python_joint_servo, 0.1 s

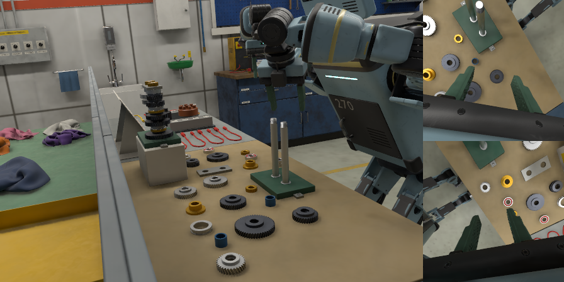R joints 152 45 -87 118 -57 96 5, 379 -161 339, 4 10 -99, 95 -32 1, 45. L joints 138 44 -92 84 -55 104 -89, 501 236 296, -25 -25 -94, -70 71 0, 64. Torso joints 391. Base. Camera 969 1089 475, -28 -93 -26, -95 31 -8
right.servo_j([2.648, 0.780, -1.514, 2.051, -0.990, 1.675, 0.095])
right.gripper.move(0.045)
left.servo_j([2.415, 0.769, -1.604, 1.467, -0.963, 1.818, -1.551])
left.gripper.move(0.064)
torso.move(0.391)
base.move(0.000, 0.000, 0.000)

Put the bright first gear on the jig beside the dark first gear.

right.servo_j([2.587, 0.941, -1.519, 2.102, -1.063, 1.650, 0.034])
left.servo_j([2.344, 0.781, -1.614, 1.394, -0.968, 1.752, -1.518])
